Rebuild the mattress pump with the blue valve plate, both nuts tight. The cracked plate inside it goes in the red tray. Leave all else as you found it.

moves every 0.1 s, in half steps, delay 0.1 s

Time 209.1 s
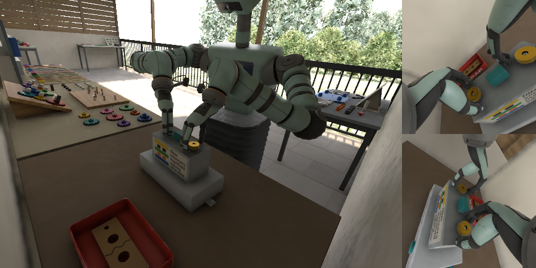C526 R479565379500600499521499402045t513510604i520568605m506568605e436528466 L501565358500600500555500584046t514491604i520432605m505432605e582551377

R502500502500496500500t500512500i500488500m500488500 L502500502498484500500t499488500i500512500m500512500
Rt500511500i500488500m500488500 Lt500489500i500512500m500512500
R502498500t500509500i500497500m500495500 Lt500490500i500505500m500505500
R501498504t501506498i499496498m499496498 Lt500501500m501500500
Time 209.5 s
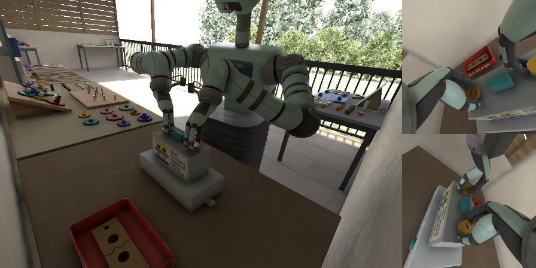C526 R479566379500600500527500404026t513521604i520559606m506559606e436529466 L501566358500600499538501593025t513481604i520442606m505443605e579551377

Rt502523492i498488496m499489495 Lt501485495i498509497m500507497
R499498506t505536481i497479492m499481490 L501498506t504468486i497518493m499516492
R499498506500502500500t505537479i497477491m499479489 L501496506500502500500t506458477i497524490m498522489
R501496506500514500500t505538479i496474490m499477489 L503494507500514500500i497524490
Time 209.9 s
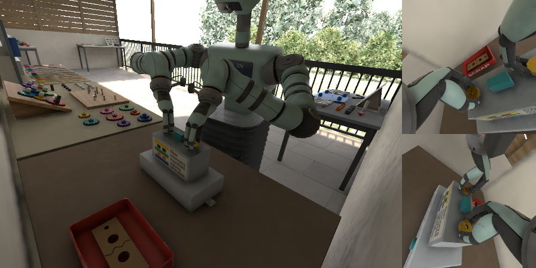C526 R479566380500600500527500404021t513524603i520558605m505557605e436529466 L501566358500600499538501593021t512478604i520443605m506444605e579551377

R501496504500526500500 L501494506500526500500t508460477i494524490m497522489
R501496504500532500500t506537479i494477491 L496494509500532500500t509463479
R503496507500532500500t507537479i490484493m498479490 L498494510500534500500t510466482i488519492m494520490
R503496507500532500500t509532484i490487495m496482493 L500494510500534500500t511471487i489516494m495517493
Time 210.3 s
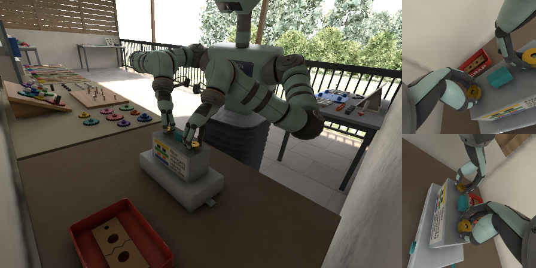C526 R479566379499600500511500401016t509525603i528551604m508557605e436527466 L502566357500600499551500586016t508475603i528448604m510445604e582552377

R501496506498532500500t510527488i491488496m499484494 L500494510500534500500t511476490i491516494m495514494
R497496503498532500500t510524490 L500496508500534500500t510479492i496516495m496514495
R499496504500532500500t508523491m502485494 L501496506500534500500t509480493i496516495
R499496504500532500500t507522491i495485494m501487494 L501496506500534500500i496517494m499512495
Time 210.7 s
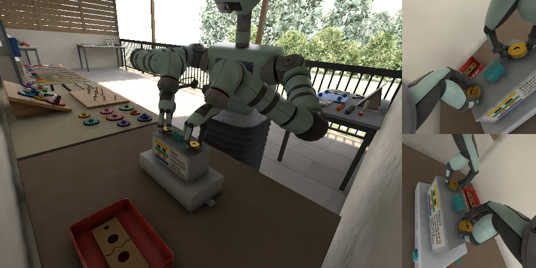C526 R479566380500600499487499401018t511525603i523556606m503556605e438525464 L502566358500600499571500570019t512475603i522443606m505445605e586553377

R499496504500532500500t506521492i495485495m501487495e516484483 L500496508500532500500t506479492i496519494m500512495
R501496504500532500500t506521492m502488495 L500496508500532500500t505477491i496519493
R501496504500532500500t506524490i495483494m502487494 L500496508500534500500t504473489i496522492m500513494
R501496504500532500500t506526489i494482494m501486494 L500496510500534500500t503470486i497524491m500515493e495510503
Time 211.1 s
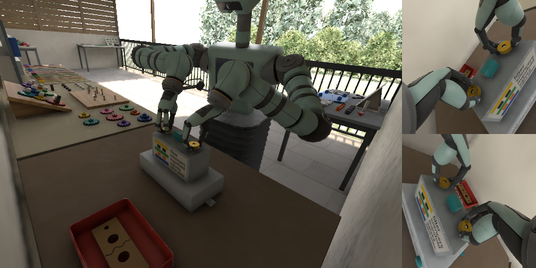C526 R479566380500600500463500407019t512524604i523556605m503556605e441522461 L502566357500600499586500551019t516476604i520442606m505446605e588554378

R501496504500532500500t505520492i496486495m500489495 L500496510502532500500t501476490i499520494m500511495
R499496504500528500500t502507498i498495499m500496499 L498496510502528500500t499492498i500507499m500503499
R497496503500522500500t501499500i501501500m500501500 L495494511500522500500t498501500i500501500m500499500
R497494503500514500500t501499500i500502500 L495494511500516500500t497502500i500499500m500497500
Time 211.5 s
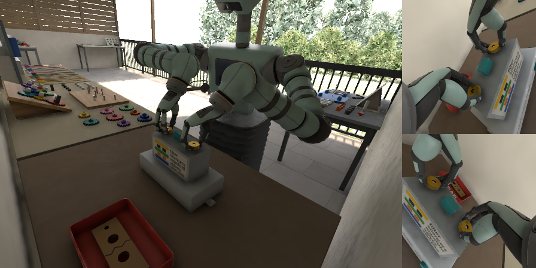C526 R479566379500600500443500418019t511524603i523555605m503556605e444519457 L502566357500600500595500531018t520475604i519441606m504448604e588555378

R497494503500510500500 L496492509500512500500t497500500i501502500m501499500
R500494502i499501500m500501500 L496492509500508500500t498500500i500501500m501499500
Rt502497500i500504500m500504500 Lt499502500i500498499m501497500
Rt502490500i499509500m501510500 Lt497509500i500492499m501489500
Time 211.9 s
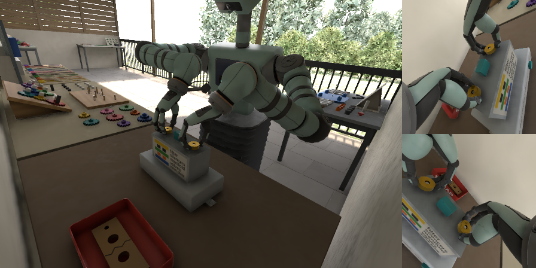C526 R479566379500600500437500423024t510521604i523558605m503557605e446518456 L501565357500600500597500523023t518478604i519439607m504445605e587554378

Rt503489500i498508500m501508500 L498494508500502500500t495512500i500492498m502486500
R499496504t501493501m501505500 Lt496508500i501496499
Rt500498501i498501500m501501500 Lt498503500i501500500m501497500
Rt500501500 Lt499500500m500501500
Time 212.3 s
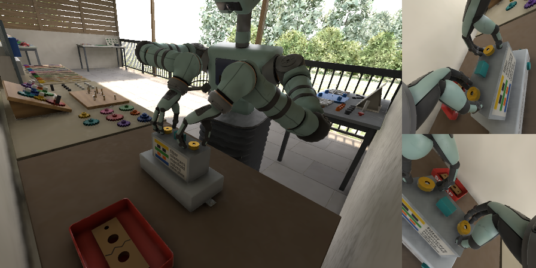C526 R479565379500600500437500423042t513511604i521566605m504566605e446518456 L501565358500600500598500522043t514488604i519432605m505432605e587554378

Li500502500m500502500
Rt500501500 Li500501500
hold
hold
R499498504500466500500 L500496502500464500500
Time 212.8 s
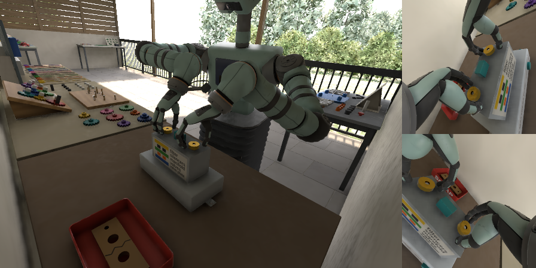C526 R479565379500600500437500423041t513512604i520566605m505566605e446518456 L501565358500600500598500522042t513488604i520434605m506433605e587554378

R499498504500430500500 L500498502500430500500
R499496504500416500500 L499496504500418500500e486494499
R499496504500416500500 L499496506500416500500
R500498502498416500500 L499496504500416500500
